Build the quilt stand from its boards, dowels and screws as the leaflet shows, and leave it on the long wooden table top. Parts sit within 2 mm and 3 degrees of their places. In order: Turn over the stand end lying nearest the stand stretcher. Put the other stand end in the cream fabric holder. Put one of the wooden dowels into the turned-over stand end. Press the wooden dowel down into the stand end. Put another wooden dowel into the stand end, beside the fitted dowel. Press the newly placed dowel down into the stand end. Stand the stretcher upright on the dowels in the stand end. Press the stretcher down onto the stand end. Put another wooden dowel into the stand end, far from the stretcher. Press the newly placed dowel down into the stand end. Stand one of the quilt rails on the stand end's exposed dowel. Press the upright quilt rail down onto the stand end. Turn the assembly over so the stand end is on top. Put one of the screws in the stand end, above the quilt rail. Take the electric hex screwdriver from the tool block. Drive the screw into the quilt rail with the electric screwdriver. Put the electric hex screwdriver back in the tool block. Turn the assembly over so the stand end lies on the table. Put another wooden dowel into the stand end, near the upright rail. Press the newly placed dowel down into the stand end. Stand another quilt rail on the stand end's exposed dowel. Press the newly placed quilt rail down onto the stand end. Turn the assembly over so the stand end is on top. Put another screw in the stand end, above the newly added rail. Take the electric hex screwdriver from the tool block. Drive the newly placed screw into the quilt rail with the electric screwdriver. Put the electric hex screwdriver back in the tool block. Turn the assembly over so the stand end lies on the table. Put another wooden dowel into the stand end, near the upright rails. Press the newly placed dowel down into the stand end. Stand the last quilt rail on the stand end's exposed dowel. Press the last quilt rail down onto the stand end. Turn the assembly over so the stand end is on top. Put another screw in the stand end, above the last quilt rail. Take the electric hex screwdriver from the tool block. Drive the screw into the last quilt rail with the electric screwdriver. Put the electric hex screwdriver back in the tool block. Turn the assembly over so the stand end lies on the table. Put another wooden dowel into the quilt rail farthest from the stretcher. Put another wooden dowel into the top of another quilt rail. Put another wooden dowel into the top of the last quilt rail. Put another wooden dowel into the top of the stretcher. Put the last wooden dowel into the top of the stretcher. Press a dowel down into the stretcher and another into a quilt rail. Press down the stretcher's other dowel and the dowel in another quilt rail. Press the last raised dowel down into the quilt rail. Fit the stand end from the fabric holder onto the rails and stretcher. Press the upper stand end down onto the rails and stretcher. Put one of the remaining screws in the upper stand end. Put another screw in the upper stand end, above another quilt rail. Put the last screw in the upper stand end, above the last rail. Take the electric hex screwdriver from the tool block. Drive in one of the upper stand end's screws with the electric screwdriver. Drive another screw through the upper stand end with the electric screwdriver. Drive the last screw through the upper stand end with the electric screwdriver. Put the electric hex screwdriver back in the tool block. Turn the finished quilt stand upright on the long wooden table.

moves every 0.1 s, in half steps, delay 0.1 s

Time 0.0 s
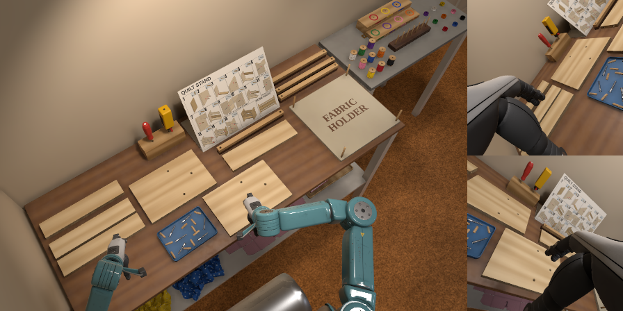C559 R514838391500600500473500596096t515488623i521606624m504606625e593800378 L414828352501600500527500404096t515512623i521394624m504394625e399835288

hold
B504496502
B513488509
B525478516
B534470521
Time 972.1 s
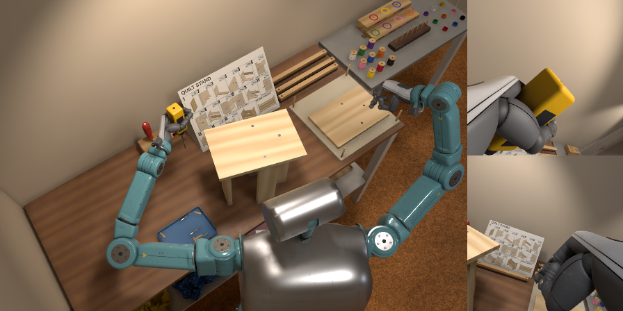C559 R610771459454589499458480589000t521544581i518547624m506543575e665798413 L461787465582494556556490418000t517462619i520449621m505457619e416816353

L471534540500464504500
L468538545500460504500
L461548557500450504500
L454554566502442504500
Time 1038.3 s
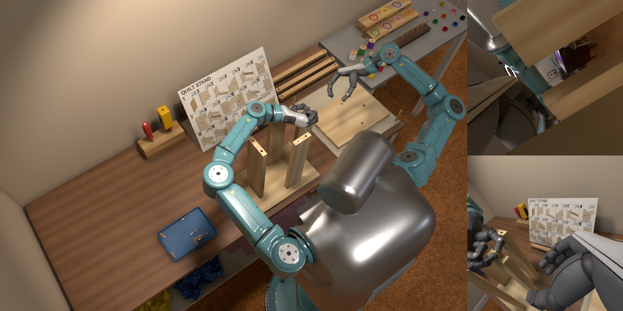C559 R592801493462558428425527561038t515520624i521574625m504573625e680795471 L569799477568523570428505569000t518463606i519447608m507455563e488780399

L498506500e512450501
Le516452503
Le518454504
hold
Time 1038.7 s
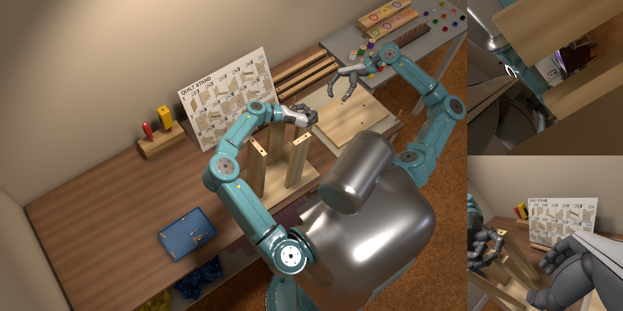C559 R592801493462558428425527561038t515520624i521574625m504573625e680795471 L569799477568523569428505569000t518463606i519447608m507455563e491770399

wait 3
L498506500
L500500500500500500500
hold
hold
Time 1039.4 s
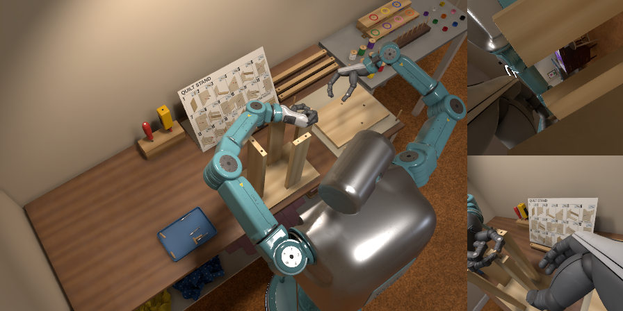C559 R592801493462558428425527561038t515520624i521574625m504573625e680795471 L569799477568523570428505569000t518463606i519447608m507455563e492769399

hold
L498504500t503491496i503510493
L498506500t501496498i501505497
Lt500501500i501500500
L498506500500500500500i500499500
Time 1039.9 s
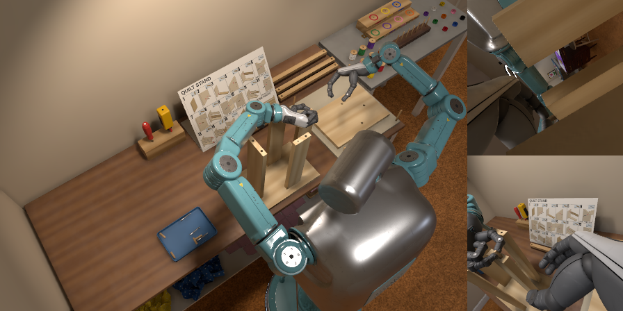C559 R592801493462558428425527561038t515520624i521574625m504573625e680795471 L569800477568523570428505569000t518463606i519446608m507455563e492769399

L500504502t500502500i500498500
L500500502t500503500i499498500
L496496496t500505500i499496499
L489490487i499492499m500501505
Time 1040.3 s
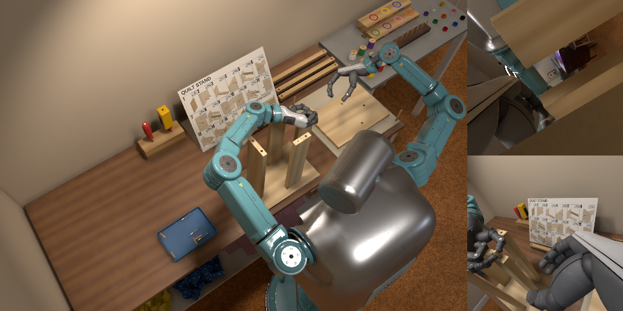C559 R592801493462558428425527561038t515520624i521574625m504573625e680795471 L568800477568523570428505569004t518468606i518442608m507455563e491769399

L482484480t500502500i499494499m500502507
L478480478m500502507
L485488485m500500506
L495496494m500500505
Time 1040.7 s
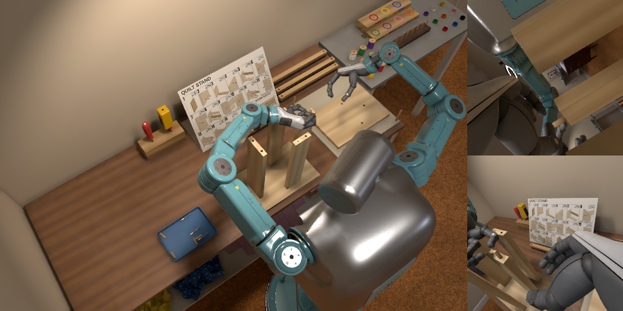C559 R591801493462558428425527561038t515520624i521574625m504573625e680795471 L564797473568523570428505569007t518469606i518437607m507457572e488767395

Li500501500m500500502
Lm500500502
hold
L494490496t499506501i499494500
L483476490t499511500i499488500
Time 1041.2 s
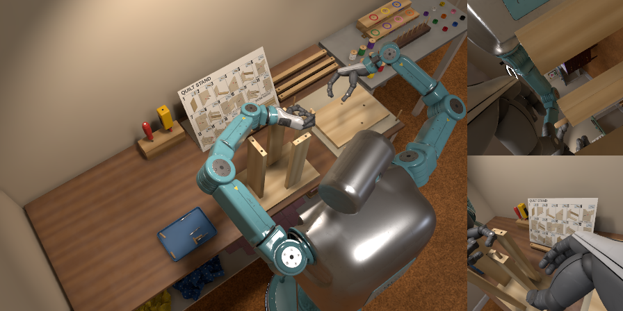C559 R592801493462558428425527561038t515520624i521574625m504573625e680795471 L564796473568523570428505569008t517470606i518437608m507457574e487767394

L469456481t498514502i498484502
L460440471t497516509i498483510
L453428464502500498500t498515514i498483517e476458452
L447426459504502498500t501513515
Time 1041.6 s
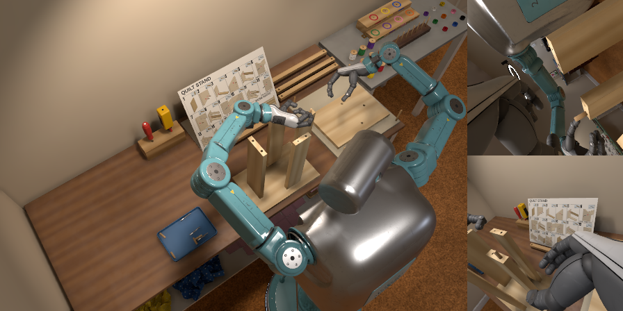C559 R591801493462558428425527561038t515520624i521574625m504573625e680795471 L556784467568522570428505569038t515488616i515414619m507456574e483760386

L448446453514508497500t501507509
L453480444527516492500t502502503
L457508436539520487500t500501501
L460520432545520486500t501502500
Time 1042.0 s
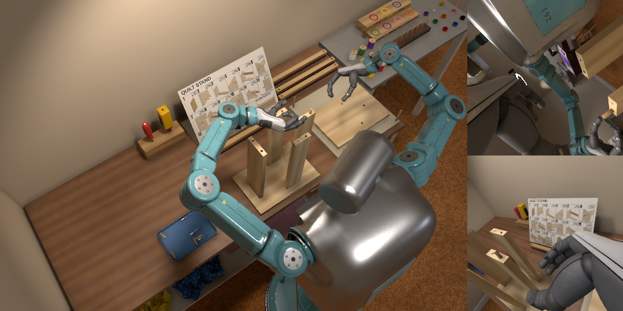C559 R591801493462558428425527561038t515520624i521574625m504573625e680795471 L545778454576503565435493576048t516496625i515410625m507456574e474762376

L464522429548520484500t499502500e460554454
L468520427550518482500e464552455
L470518425550516478500e468556449
L471514421550512476500t499500500
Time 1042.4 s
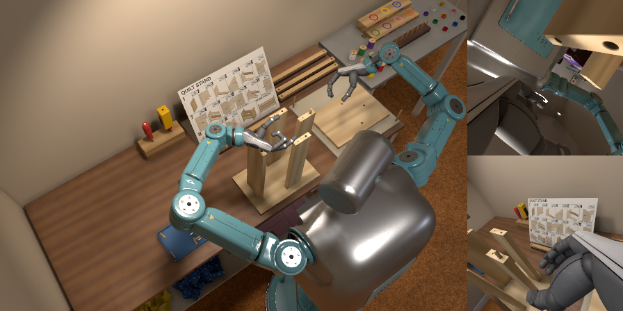C559 R592801493462558428425527561038t515520624i521574625m504573625e680795471 L539781440581475553441476577049t516497624i515410625m507456574e467774366

L471512419550510476500
L471508421550508476500
L474514430544506482500
L479530442535504491500
